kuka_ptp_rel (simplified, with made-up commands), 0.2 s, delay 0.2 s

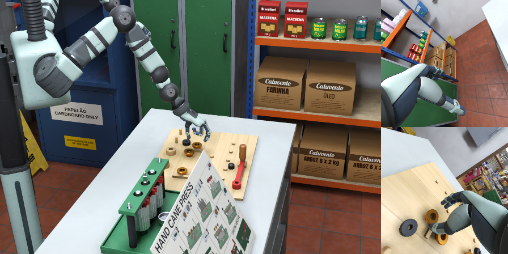R joints 127 -10 -14 110 5 11 38, 532 -295 60, 0 1 -100, 82 -57 0, 49, tips 12 9 104, 20 70 105, 5 70 105, -8 34 56. L joints 151 54 44 119 60 0 -31, 489 277 246, 0 0 -100, -100 0 0, 81, tips 13 10 103, 18 -89 104, 3 -89 105, -11 -90 102. Torso joints 786. Base. Camera -88 -1901 1013, 31 83 -47, 93 -36 -3

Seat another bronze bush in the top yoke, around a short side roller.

R: PTP_REL {A1 -1.91, A2 0.08, A3 0.25, A4 -0.80, A5 0.61, A6 1.00, A7 0.65}
R: GRIP(49.2)
L: PTP_REL {A1 0.08, A2 0.08, A3 -0.01, A4 0.09, A5 0.05, A6 0.01, A7 0.01}
